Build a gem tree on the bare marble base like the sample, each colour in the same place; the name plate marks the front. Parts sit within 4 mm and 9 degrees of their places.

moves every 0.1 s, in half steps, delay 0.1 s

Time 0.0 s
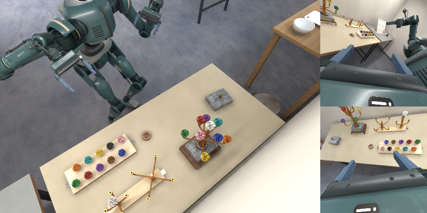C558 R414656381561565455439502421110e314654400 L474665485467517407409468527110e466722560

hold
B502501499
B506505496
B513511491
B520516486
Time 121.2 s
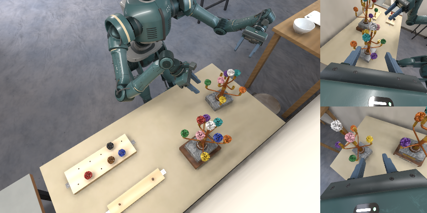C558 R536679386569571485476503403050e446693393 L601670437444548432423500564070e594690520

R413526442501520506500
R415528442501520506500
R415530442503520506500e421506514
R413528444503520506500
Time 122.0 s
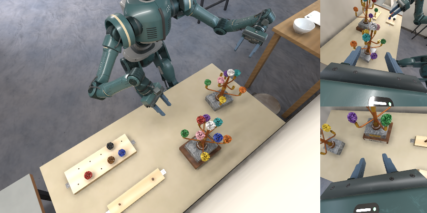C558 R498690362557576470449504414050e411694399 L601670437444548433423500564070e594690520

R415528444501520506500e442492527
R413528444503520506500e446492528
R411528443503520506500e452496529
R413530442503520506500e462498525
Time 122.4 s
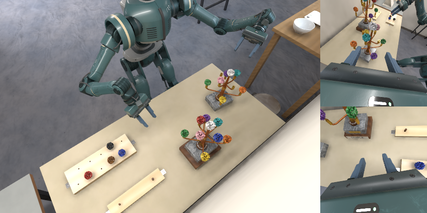C558 R479696350549579463437503422050e399692406 L601670437444548432423500564070e594690520

R413530444501520506500e470500524
R413530444501520506500e478502522
R415532444503520506500e483502517
R417538446503520506500e486502515
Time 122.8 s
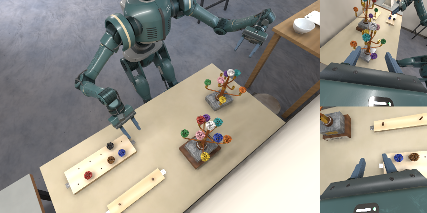C558 R460703338540581458426502433050e394693411 L601670437444548432423500564070e594690520

R422544447501518506500e490504512
R432546451501516506500e495506509
R458544467501512504500
R485538482
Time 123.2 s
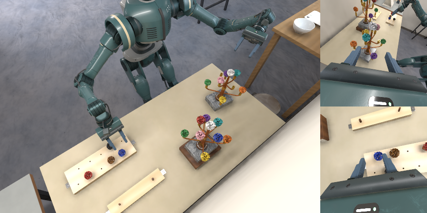C558 R446712328533583455419500442050e392694413 L601670437444548433423500564070e594690520

R499524494
R500510498
hold
hold
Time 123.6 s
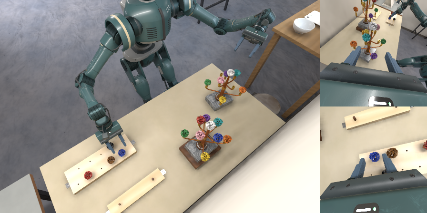C558 R446715327532583455419500442050e393695413 L601670437444548433423500564070e594690520

hold
R503514495
R506528491
R506534491
R507534493
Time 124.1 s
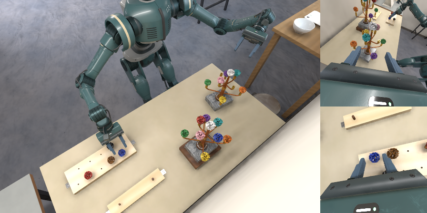C558 R447719326532583455419500442050e394696413 L601670437444548433423500564070e594690520

R505532493
R505526493
R503514495
R502506500
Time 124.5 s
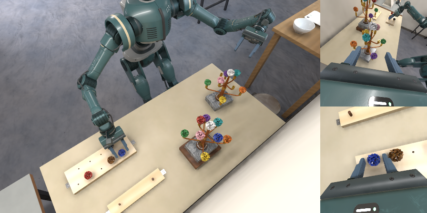C558 R448725324532583455419500442050e395698413 L601670437444548433423500564070e594690520

R500502500
hold
R500500500500500500474
hold
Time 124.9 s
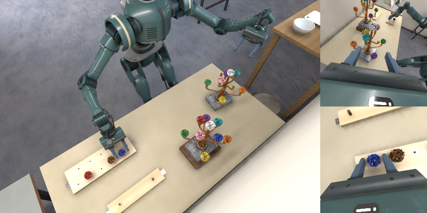C558 R448726324532583455419500442050e395698413 L601670437444548433423500564070e594690520

hold
hold
hold
hold
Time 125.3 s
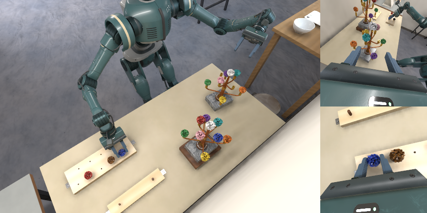C558 R448726324532583455419500442036e395698413 L601670437444548433423500564070e594690520

R500498500
R500490500
R500480500
R500464500
R502454502
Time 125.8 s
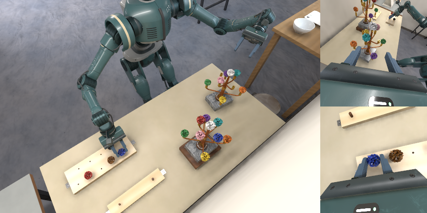C558 R448722324532583455419500442036e395696412 L601670437444548433423500564070e594690520

R521448513502502502500
R543450527502504502500e511490482
R566456539502504502500e521496480
R579464547504504501500e530498474
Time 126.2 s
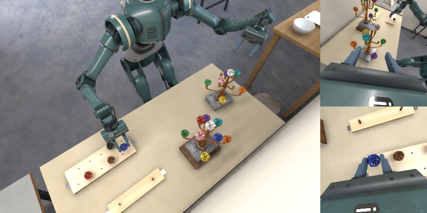C558 R456711329530584455417500444036e397694409 L601670437444548433423500564070e594690520

R586468550504506501500e538500471
R588472549504506501500e547504469
R589474545502504502500e558506470
R592476541500502500500e568510470
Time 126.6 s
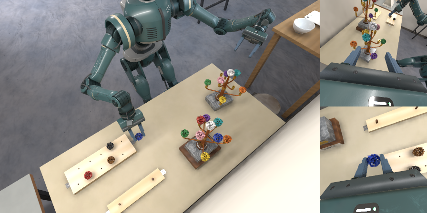C558 R475705340527586456415500447036e407694402 L601670437444548433423500564070e594690520

R596478538e576512472
R597478534498500498500e572498471
R599478531497500496500e568484470
R599478529497500496500e565476468
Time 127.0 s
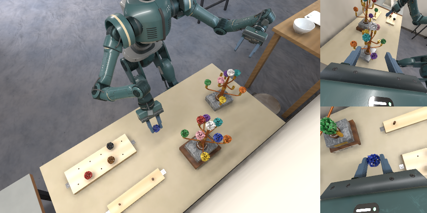C558 R496700347528585455415500448036e422694395 L601670437444548433423500564070e594689520

R598478527495500497500e566472470
R598476527495498497500e571470475
R597476532497498496500e571466479
R596474536497500496500e574460481
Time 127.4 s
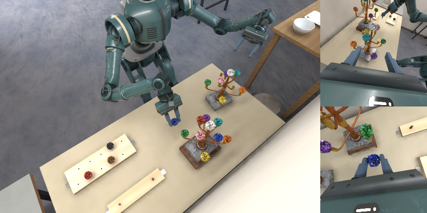C558 R518695353530583453415501447036e437687389 L601670437444548433423500564070e594689520

R594472538e572454483
R591470541498500498500e577450488
R589468545e576450495
R588468549500502498500e580452502
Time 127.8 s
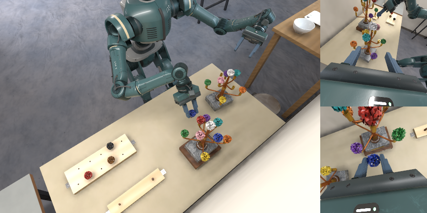C558 R538689361530582451415501448036e454677386 L601670437444548433423500564070e594690520

R586466552e581448508
R582464552500502500500e582448516
R581462555500502500500e581444522
R579464557502502500500e581448530
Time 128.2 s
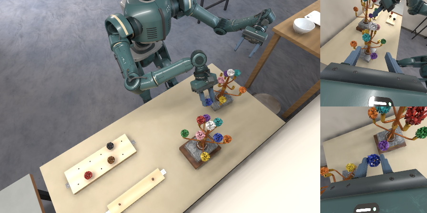C558 R556682372529582451414501450036e472665389 L601670437444548433423500564070e594690520

R579464557502502500500
R580464559502504500500
R580466561
R578470561500502500500
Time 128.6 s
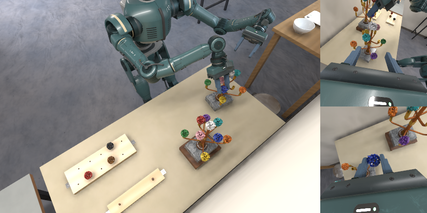C558 R574674385528583452412501452036e490656400 L601670437444548433423500564070e594689520

R578482559502502500500
R573496554502502500500
R544512533500502500500e532480543
R516522511
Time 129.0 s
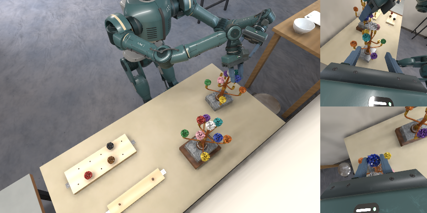C558 R588673396526584452411501453036e502650413 L602670437444548432423500564070e594690520

R502522498
R500516500
R500508502
R500504500
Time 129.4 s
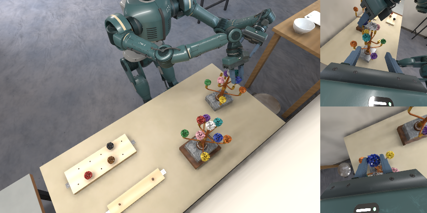C558 R588676396527584452411501453036e502651413 L601670437444548433423500564070e594690520

hold
hold
hold
R498504500
R498506500
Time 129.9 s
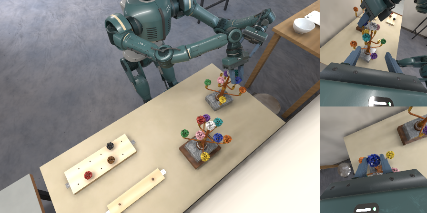C558 R588677395527584452411501454036e502651413 L601670437444548433423500564070e594690520

R500510500
R500512500
R500512500
R500512500
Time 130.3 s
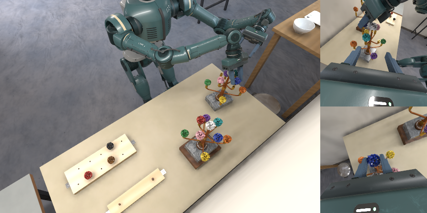C558 R588679396527584452411501454036e502653412 L601670437444548433423500564070e594690520

R500510500
R500508500
hold
hold
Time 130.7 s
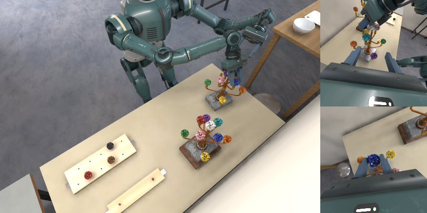C558 R588681396527584452411501454036e502654412 L601670437444548433423500564070e594690520

hold
R498506500
R498510500
R500508500
R500504500500500500510
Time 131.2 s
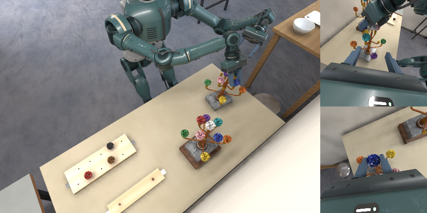C558 R588682396527584452412501453036e501654412 L601670437444548433423500564070e594690520

R500502502500500500508
hold
hold
hold
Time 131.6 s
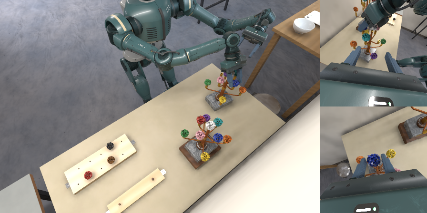C558 R588682396527584452411501454044e501655412 L601670437444548433423500564070e594690520

R498492502
R497482507
R494466511
R488458512
R467464496
